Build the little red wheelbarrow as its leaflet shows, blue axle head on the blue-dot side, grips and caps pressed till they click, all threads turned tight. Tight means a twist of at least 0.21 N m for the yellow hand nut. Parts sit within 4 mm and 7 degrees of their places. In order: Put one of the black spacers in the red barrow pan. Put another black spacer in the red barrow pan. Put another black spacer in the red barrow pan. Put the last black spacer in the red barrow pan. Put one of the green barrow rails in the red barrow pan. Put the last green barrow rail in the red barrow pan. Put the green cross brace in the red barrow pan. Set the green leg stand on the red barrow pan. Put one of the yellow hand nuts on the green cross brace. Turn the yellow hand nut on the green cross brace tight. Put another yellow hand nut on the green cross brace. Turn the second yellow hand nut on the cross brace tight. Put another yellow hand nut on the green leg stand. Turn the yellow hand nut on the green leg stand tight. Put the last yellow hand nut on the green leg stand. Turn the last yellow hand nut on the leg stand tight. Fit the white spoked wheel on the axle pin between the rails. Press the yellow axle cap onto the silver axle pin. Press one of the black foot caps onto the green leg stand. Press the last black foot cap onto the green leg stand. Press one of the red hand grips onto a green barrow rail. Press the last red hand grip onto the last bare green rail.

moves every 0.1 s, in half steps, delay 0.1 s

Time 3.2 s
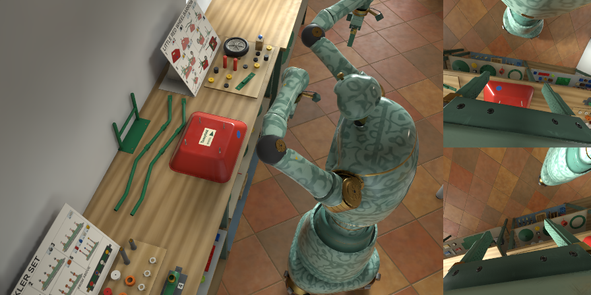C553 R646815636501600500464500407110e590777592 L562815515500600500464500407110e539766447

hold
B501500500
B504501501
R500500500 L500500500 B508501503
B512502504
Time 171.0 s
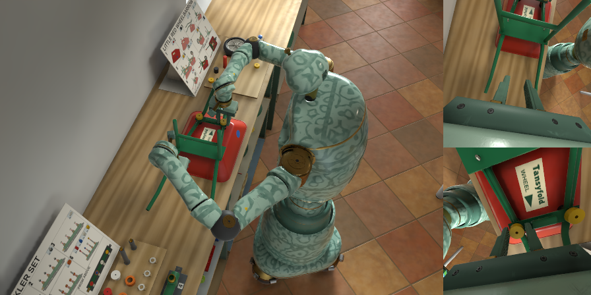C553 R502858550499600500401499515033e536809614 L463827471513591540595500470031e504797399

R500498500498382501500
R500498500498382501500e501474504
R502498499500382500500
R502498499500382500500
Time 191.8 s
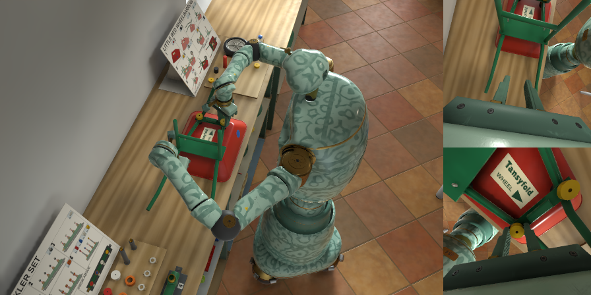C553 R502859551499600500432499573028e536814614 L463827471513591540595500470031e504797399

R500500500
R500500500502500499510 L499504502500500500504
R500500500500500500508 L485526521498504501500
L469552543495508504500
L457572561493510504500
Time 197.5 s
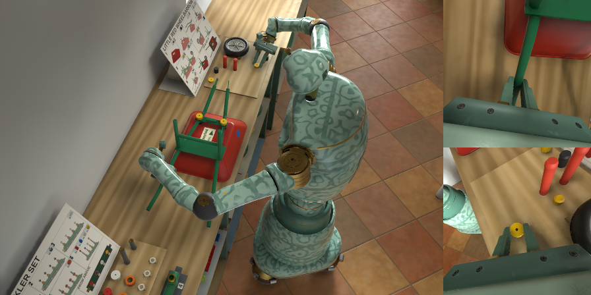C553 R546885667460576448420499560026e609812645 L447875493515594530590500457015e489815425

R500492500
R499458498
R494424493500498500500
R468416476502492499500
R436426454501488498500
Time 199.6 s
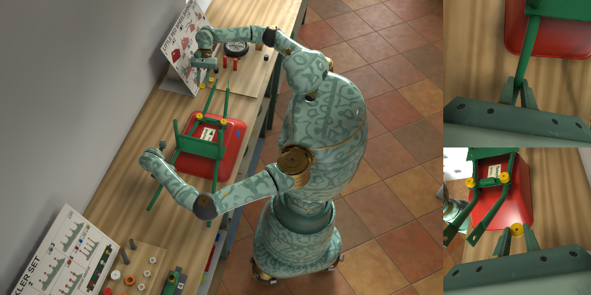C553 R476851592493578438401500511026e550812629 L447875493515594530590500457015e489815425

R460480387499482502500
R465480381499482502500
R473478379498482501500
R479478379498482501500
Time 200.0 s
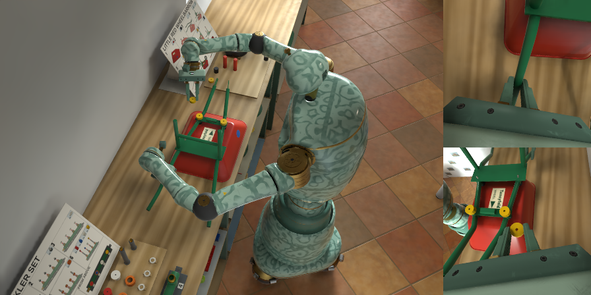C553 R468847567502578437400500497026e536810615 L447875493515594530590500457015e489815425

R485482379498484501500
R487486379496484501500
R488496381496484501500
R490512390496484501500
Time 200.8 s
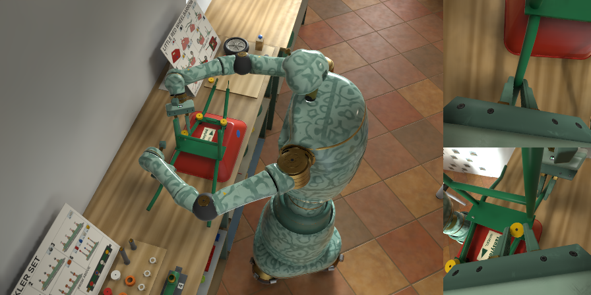C553 R463852529514576436402499478026e523812589 L447875493515594530590500457015e489815425

hold
R501498502
hold
R500492500 L500498500500500500519
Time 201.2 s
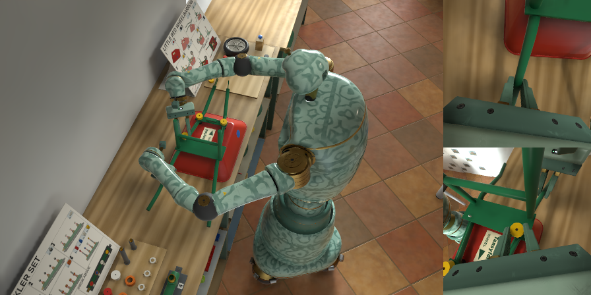C553 R463853529514576436402500478026e523812589 L447875493515594530590500457015e489815425

R502458499
R502420499
R502392499
R504380499 L502494499
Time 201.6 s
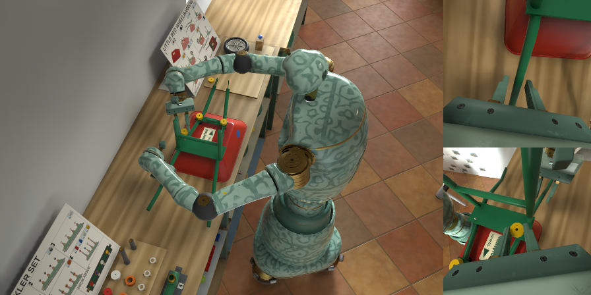C553 R463841529514576436402499479026e523804589 L446875493515594530590500457034e489815425

R504374499 L502466499
R502378499500498500500 L504434499
R502400499 L507410494
R503424497 L514400485502498499500
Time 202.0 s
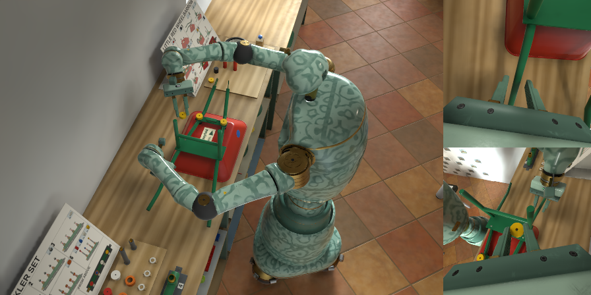C553 R463815528514576436403499478026e523789584 L447866493515594530590500457034e489809424

R501458498 L531410464506494498500
R502486499 L548428442507490496500
L557438431507486496500
L559442432507488496500
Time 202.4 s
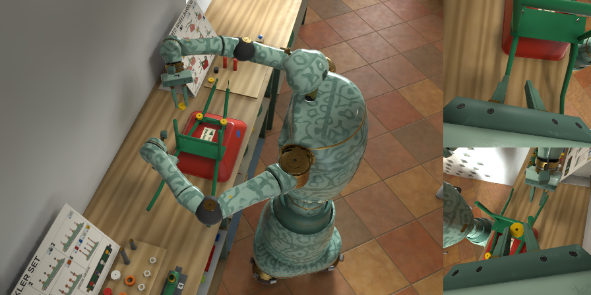C553 R463808528514576436403499478026e523785582 L454848484513593535593501462034e496804409

L553450440507490496500
L542462452505492496500
L526480474
L510492491
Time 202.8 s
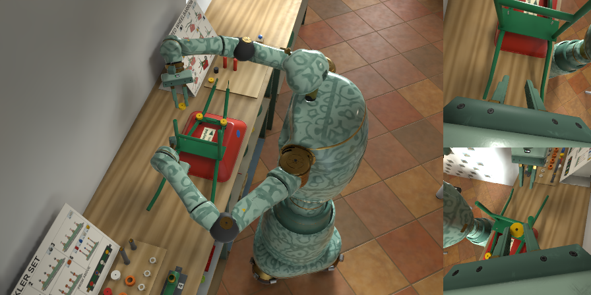C553 R464808528514576436403499478026e523785582 L464838472512591540595501470034e505802398

L502498499499500498500
L500500500
hold
B500508501
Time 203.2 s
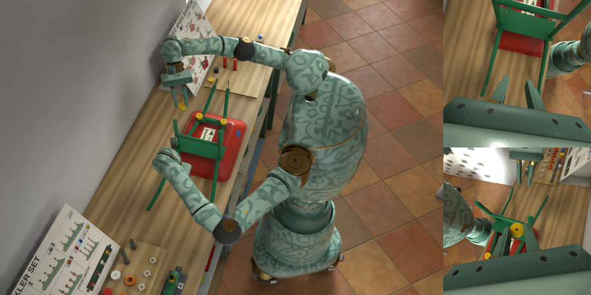C553 R463808528514576436403499478026e523785582 L464838472513591540595500470034e505802398

B501520503
B502528503
B502527504
B501518503
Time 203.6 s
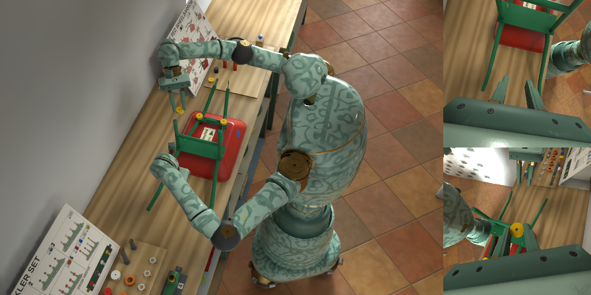C553 R460808518515576437403499477026e519785572 L461838462513591540595500470034e503802388

hold
hold
hold
hold
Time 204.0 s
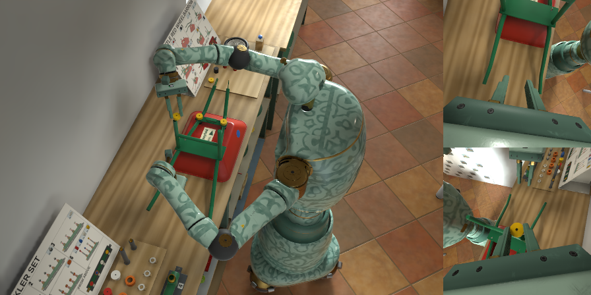C553 R459808516515576436403499477026e518785571 L460838460512591540596500471034e502802386

hold
hold
hold
R532502497 L491512526498502501500
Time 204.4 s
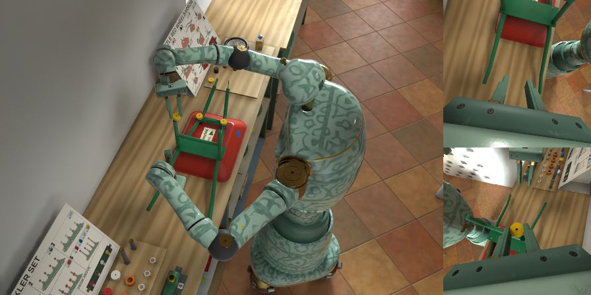C553 R459808516515576437403499477026e518785570 L460838459512591540596500471034e502802386

R564506491 L481524549496506501500
R587512499 L475532570494508502500
R606518506 L467540587495510504500
R580524522499502498500 L462548599493512504500
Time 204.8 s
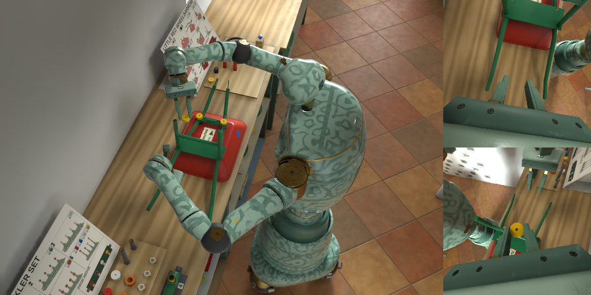C553 R473810515514576437403499477026e523792591 L456843471514592537594499466034e492804398

R498526551 L460550604493512504500
R433538564 L464558590495510504500
R413560557 L474572560497508503500
R432584539 L486570531
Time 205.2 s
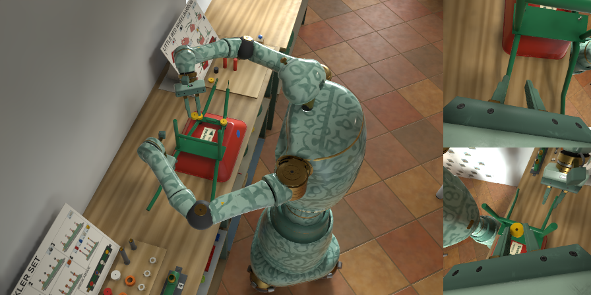C553 R470817525515575436403500478026e523795592 L448856491515594531591499458034e483808418

R466608518501502502500 L495554512
R489620505 L501532502
R499616502 L502514499
R501594502
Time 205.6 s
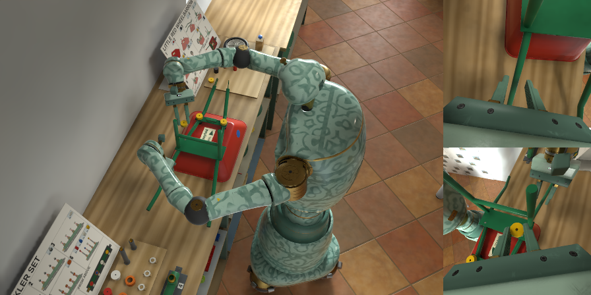C553 R463840529514576436402500478026e523807591 L447866493515594531590500457034e483812420

R502566499
R502536499
R502516499
hold
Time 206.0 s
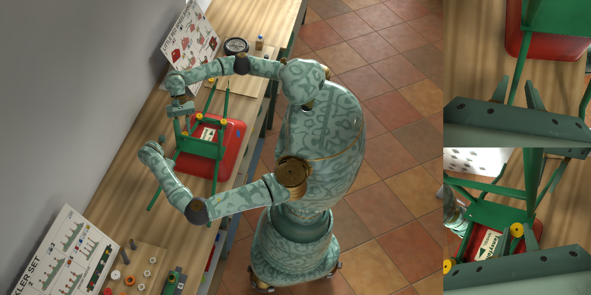C553 R463853529514576436402499478026e523813590 L447866493515594531590500457034e483812419

hold
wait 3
R501498498
hold
R502498499
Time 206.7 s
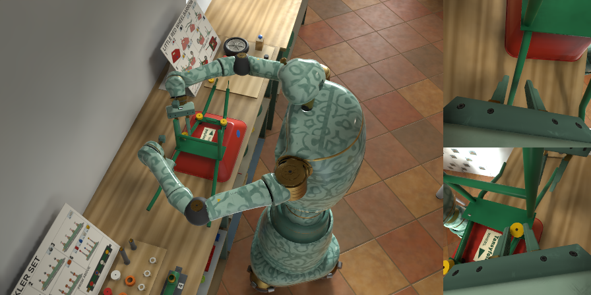C553 R463853529514576436402499478026e523813590 L447866493515594531591500457034e483812419

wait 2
R502462499 L502472499
R502426499 L502444499
R502398499 L502426499
R502390499 L502426499
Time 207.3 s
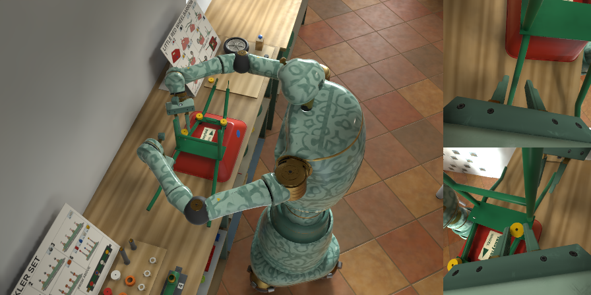C553 R463843529513576436402499478026e523806591 L447859493515594531591500458034e483807419

R502386499 L502436499
R501392498 L502450501
R501410498 L502472501
R501434498
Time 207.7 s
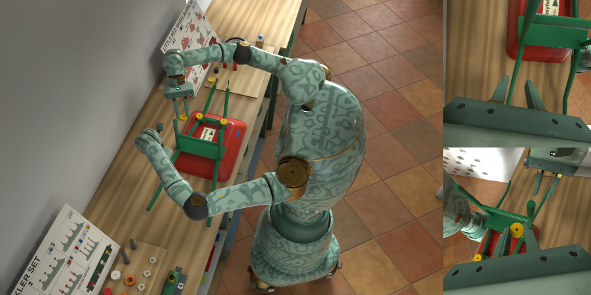C553 R463819529513576436402499478026e522792588 L447846493514594531591500458034e483802419

R502464499
R502488499
hold
hold
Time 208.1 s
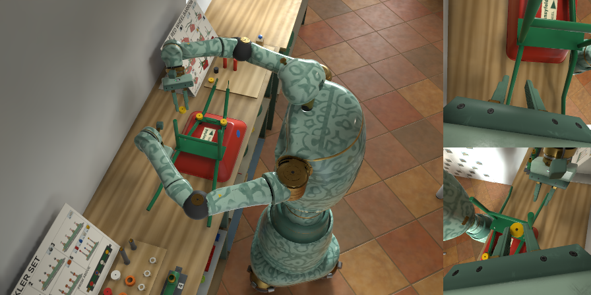C553 R463813529514576436402499478026e522790587 L447846493515594531591500458034e482802419

B500496500
B500486499
B499477499
R503498510 B499476499
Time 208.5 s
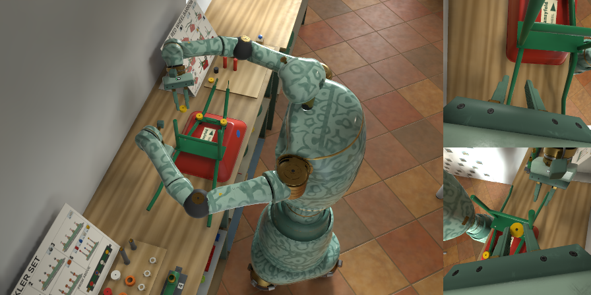C553 R465813533514576436402499478026e524790592 L448846498515594531590500457034e484802425

B500484499
hold
L497500490
R501500496502500499500
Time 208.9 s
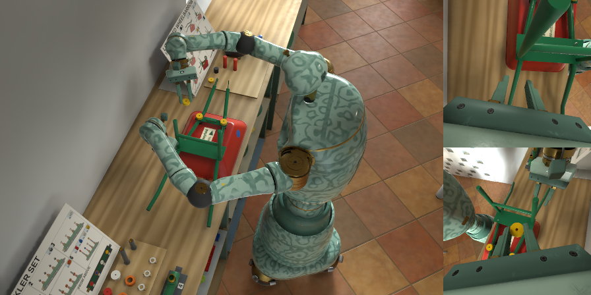C553 R466813537514576436402499479026e525790596 L450846502515594531590500457034e485802429

R503498503
hold
hold
hold
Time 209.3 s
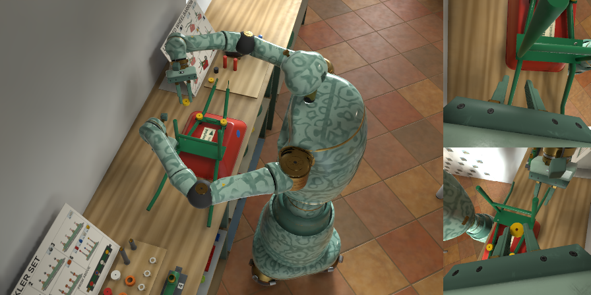C553 R466813538513576436402499479026e525790596 L450846503515594531590500457034e485802429

hold
hold
R496540487 L491524471
R492582473 L484552446
